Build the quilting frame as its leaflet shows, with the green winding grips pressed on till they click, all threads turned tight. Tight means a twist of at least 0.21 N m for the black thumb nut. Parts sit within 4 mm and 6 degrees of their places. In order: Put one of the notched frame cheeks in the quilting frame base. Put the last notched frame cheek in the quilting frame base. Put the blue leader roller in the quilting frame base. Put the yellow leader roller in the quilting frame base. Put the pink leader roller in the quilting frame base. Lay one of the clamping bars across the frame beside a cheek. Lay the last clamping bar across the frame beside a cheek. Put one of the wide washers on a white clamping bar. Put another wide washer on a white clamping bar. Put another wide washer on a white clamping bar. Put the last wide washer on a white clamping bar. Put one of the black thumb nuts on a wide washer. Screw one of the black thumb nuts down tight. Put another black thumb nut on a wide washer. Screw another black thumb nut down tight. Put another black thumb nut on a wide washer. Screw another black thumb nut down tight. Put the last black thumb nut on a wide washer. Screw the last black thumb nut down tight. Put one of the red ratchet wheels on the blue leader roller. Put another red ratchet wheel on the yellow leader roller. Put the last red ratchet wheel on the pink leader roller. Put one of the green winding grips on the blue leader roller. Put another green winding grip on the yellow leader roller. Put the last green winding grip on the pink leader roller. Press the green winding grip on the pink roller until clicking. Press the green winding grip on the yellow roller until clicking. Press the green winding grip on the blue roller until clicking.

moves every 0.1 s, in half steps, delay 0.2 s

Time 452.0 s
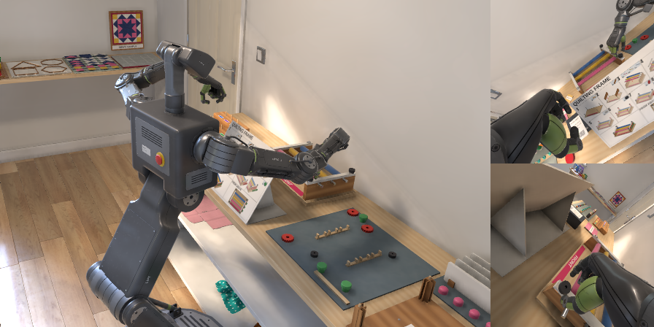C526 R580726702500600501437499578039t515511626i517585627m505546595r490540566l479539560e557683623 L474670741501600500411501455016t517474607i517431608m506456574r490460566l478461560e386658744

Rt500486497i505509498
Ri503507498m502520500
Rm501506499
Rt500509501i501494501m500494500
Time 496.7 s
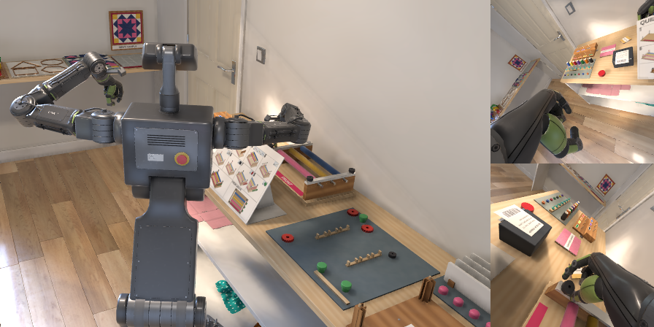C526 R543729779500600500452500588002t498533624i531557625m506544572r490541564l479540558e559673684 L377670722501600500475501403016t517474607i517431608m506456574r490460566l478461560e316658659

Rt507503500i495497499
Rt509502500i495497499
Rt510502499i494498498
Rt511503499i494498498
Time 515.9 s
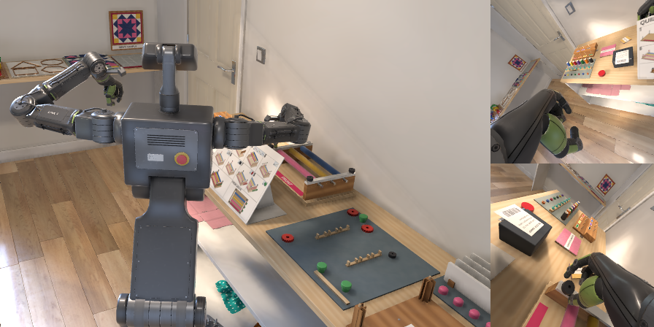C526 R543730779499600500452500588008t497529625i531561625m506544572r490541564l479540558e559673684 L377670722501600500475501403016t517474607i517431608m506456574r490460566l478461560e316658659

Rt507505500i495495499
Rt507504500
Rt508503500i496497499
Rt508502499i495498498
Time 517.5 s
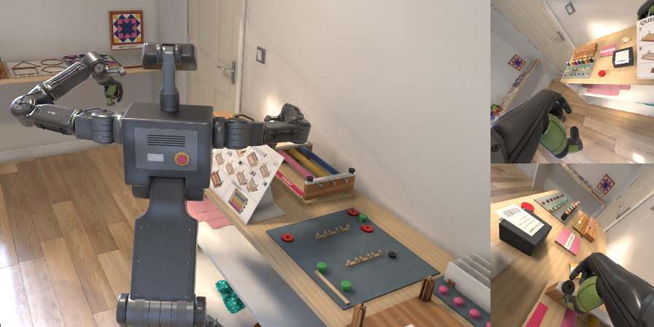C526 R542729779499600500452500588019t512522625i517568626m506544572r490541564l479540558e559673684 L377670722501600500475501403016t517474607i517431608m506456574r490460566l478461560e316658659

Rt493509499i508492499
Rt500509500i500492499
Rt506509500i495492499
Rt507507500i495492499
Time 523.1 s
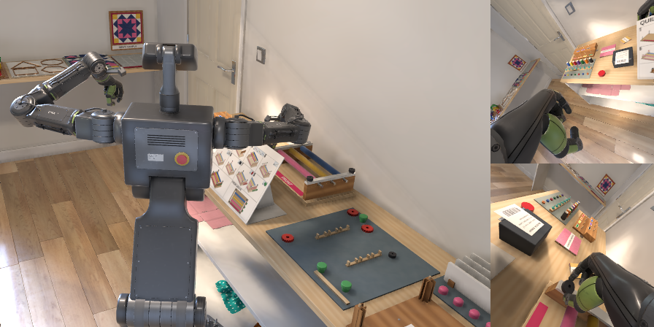C526 R543730779499600500452500588015t513524625i515565625m506544572r490541564l479540558e559673684 L377670722501600500474501403016t517474607i517431608m506456574r490460566l478461560e316658659

Rt486504500i513496500
Rt485508500i514492500
Rt491509500i509492500
Rt499509499i502492499
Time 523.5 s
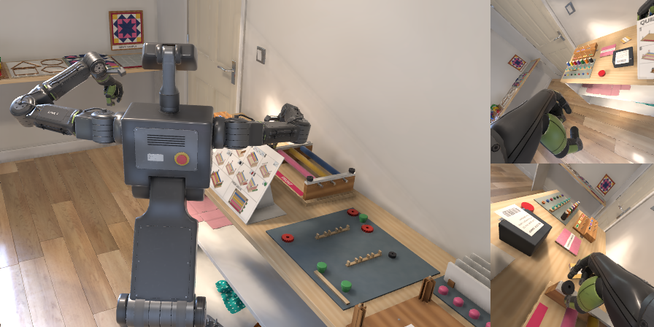C526 R542730779499600500452500588016t503524625i526566625m506544572r490541564l479540558e559673685 L377670722501600500475501403016t517474607i517431608m506456574r490460566l478461560e316658659

Rt505509500i496492499
Rt507508499i494492498
Rt507504500i496496499
Rt507503500i497497499
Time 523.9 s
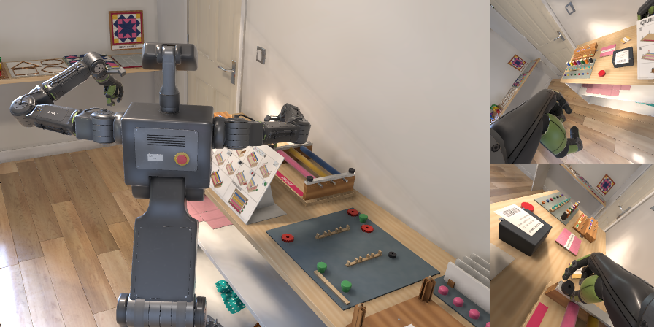C526 R543730779500600500452500588002t499534625i529557625m506544572r490541564l479540558e559673684 L377670722501600500475501403016t517474607i517431608m506456574r490460566l478461560e316658659

Rt508502500i496498499
Rt509502500i495498499
Rt510502499i493498498
Rt511503499i493498498
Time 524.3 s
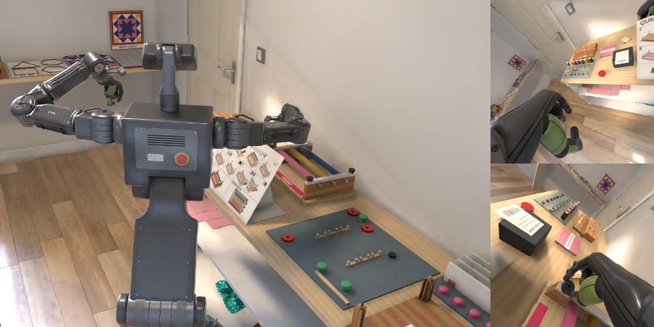C526 R543730779499600500452500588004t501532624i527558625m506544572r490541564l479540558e559673684 L377670722501600500475501403016t517474607i517431608m506456574r490460566l478461560e316658659

Rt511504499i493497498
Rt511506499i495496499
hold
Rt505499500i498503500
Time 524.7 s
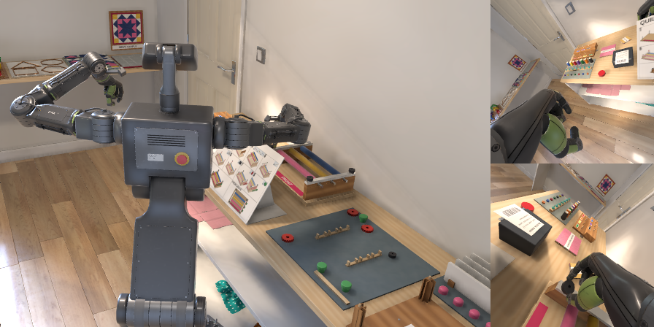C526 R543730779499600500452500588012t508526625i518562625m506544572r490541564l479540558e559673684 L377670722501600500474501403016t517474607i517431608m506456574r490460566l478461560e316658659

Rt503496500i499506500
Rt501496500i500505500
Rt495498499i505503500
Rt489503500i512498500
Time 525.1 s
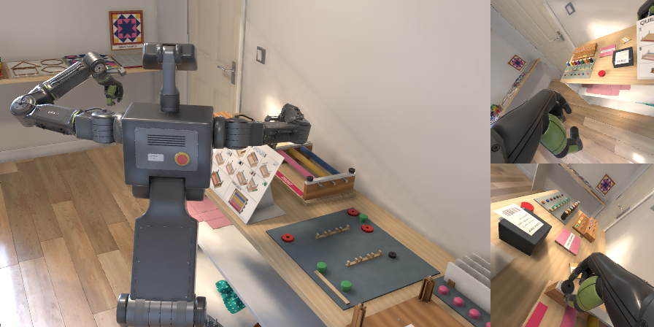C526 R543730779499600500452500588017t513523625i516566625m506544572r490541564l479540558e559673684 L377670722501600500474501403016t517474607i517431608m506456574r490460566l478461560e316658659

Rt485507500i515493500
Rt488509500i511492500
Rt495509499i504492499
Rt503509499i497492498
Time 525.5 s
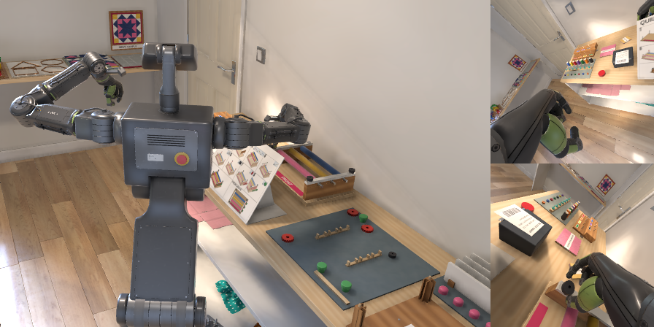C526 R542730779499600500452500588013t500526625i529564626m506544572r490541564l479540558e559673685 L377670722501600500475501403016t517474607i517431608m506456574r490460566l478461560e316658659

Rt507508499i495492498
Rt508504500
Ri496496499
Rt508503500i496497499
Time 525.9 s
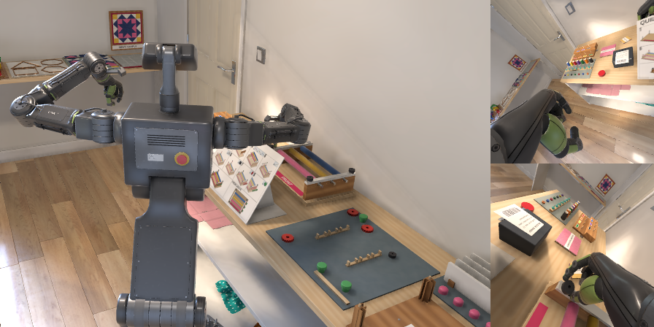C526 R543730779499600500452500588002t499534624i529557625m506544572r490541564l479540558e559673684 L377670722501600500475501403016t517474607i517431608m506456574r490460566l478461560e316658659

Rt509502500i495498499
Rt510502500i494498499
Rt511503499i493498498
Rt511503499i493497498
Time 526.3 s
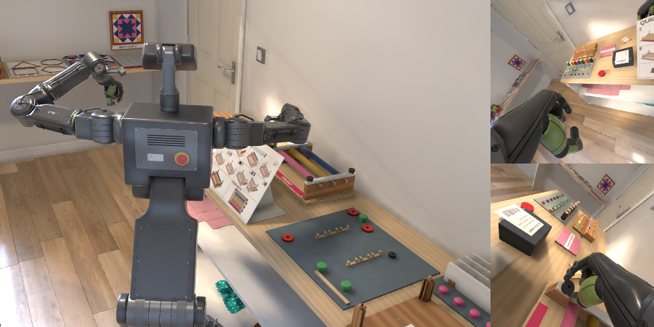C526 R543730779499600500452500588006t501531624i526559625m506544572r490541564l479540558e559673684 L377670722501600500474501403016t517474607i517431608m506456574r490460566l478461560e316658659

Rt511505499i494496498
Rt510506499i496495499
Rt506499500i497502500
Rt504496500i499504500
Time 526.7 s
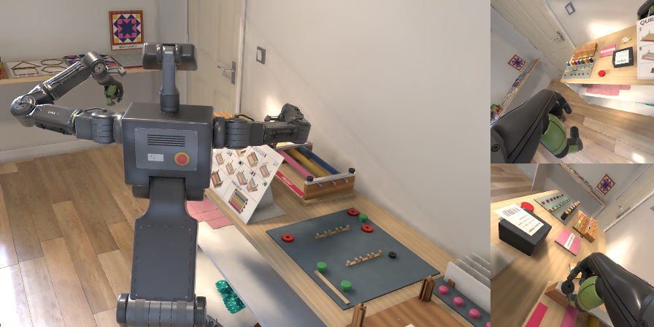C526 R543730779499600500452500588012t509527624i517563625m506544572r490541564l479540558e559673684 L377670722501600500474501403016t517474607i517431608m506456574r490460566l478461560e316658659

Rt503495500i500505500
Rt498497500i503504500
Rt491501500i509500500
R500498498t485506500i514495500
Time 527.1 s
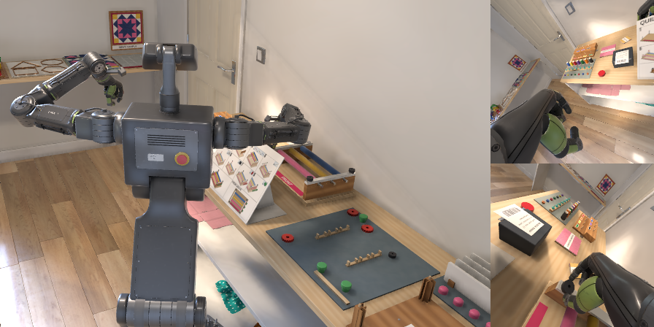C526 R543730779499600500452500588018t513522625i516567625m506544572r490541564l479540558e559673684 L377670722501600500475501403016t517474607i517431608m506456574r490460566l478461560e316658659

Rt486509500i514492500
Rt492509500i507492500
Rt500509499i500492499
Rt506509499i495492498
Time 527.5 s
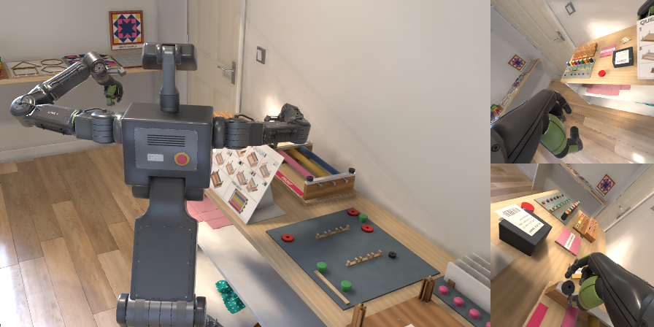C526 R542730779499600500452500588011t497528625i531562626m506544572r490541564l479540558e559673684 L377670722501600500475501403016t517474607i517431608m506456574r490460566l478461560e316658659

Rt507507499i495493498
Rt507503500i496496499
Rt507502501i496496499
Rt508502500i495497498
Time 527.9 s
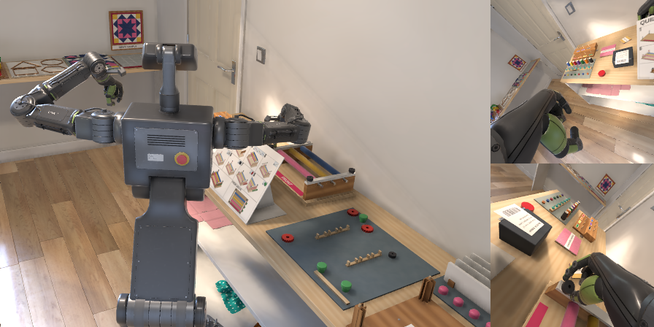C526 R543730779499600500452500588001t499534624i529558625m506544572r490541564l479540558e559673684 L377670722501600500475501403016t517474607i517431608m506456574r490460566l478461560e316658659

Rt509502500i494497498
Rt511502499i494497498
Rt511503499i493497498
Rt511504499i493496499
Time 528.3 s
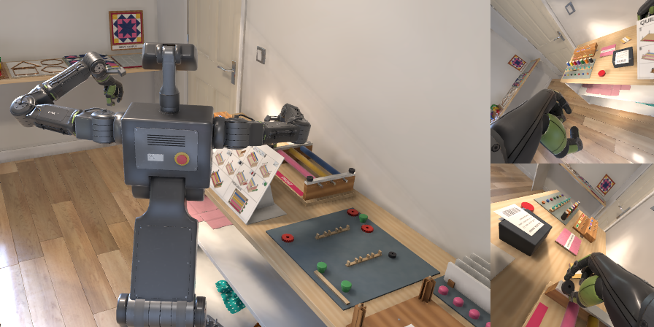C526 R543730779499600500452500588007t502530624i525561625m506544572r490541564l479540558e559673684 L377670722501600500474501403016t517474607i517431608m506456574r490460566l478461560e316658659

Rt510505499
Ri497495499
Rt504498500i498503500
Rt502495500i499506500
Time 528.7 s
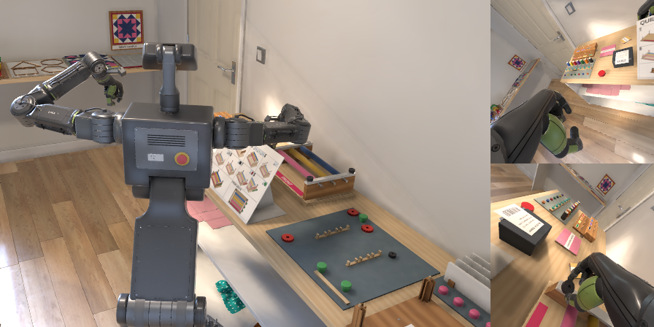C526 R543730779499600500452500588012t511527625i517563626m506544572r490541564l479540558e559673684 L377670722501600500474501403016t517474607i517431608m506456574r490460566l478461560e316658659

Rt500496500i501505500
Rt494498500i507502500
R500498498t487503500i512497500
Rt485508500i515493500
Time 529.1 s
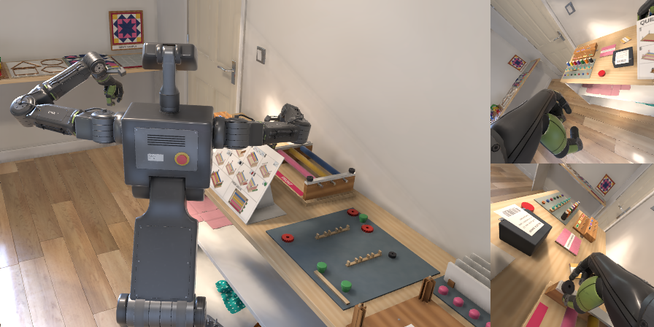C526 R542730779499600500452500588019t513523625i516568626m506544572r490541564l479540558e559673684 L377670722501600500475501403016t517474607i517431608m506456574r490460566l478461560e316658659

Rt489509499i510492499
Rt497509499i503492499
Rt504509499i497492498
Rt507508500i495492499
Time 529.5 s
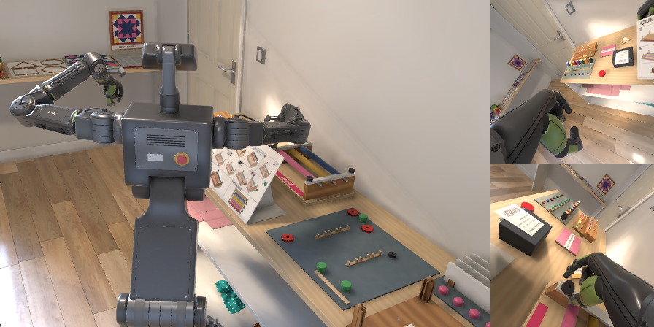C526 R543730779499600500452500588008t497530625i532561625m506544572r490541564l479540558e559673684 L377670722501600500475501403016t517474607i517431608m506456574r490460566l478461560e316658659

Rt507504500i496495499
Ri496497499
Rt507502500i495498499
Rt508501500i494498499
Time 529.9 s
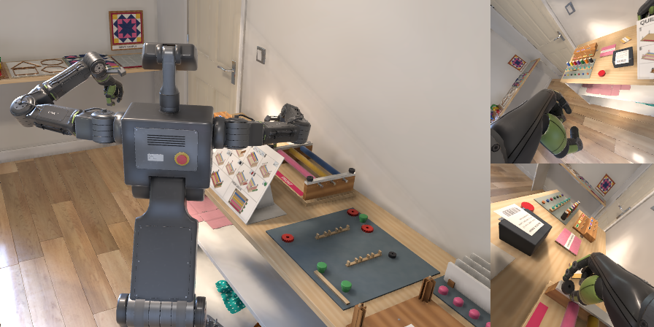C526 R543730779499600500452500588001t500534624i529557625m506544572r490541564l479540558e559673684 L377670722501600500475501403016t517474607i517431608m506456574r490460566l478461560e316658659

Rt510502499i494498498
Rt511502499i494498498
Rt511504499i494497498
Rt510505499i494496499
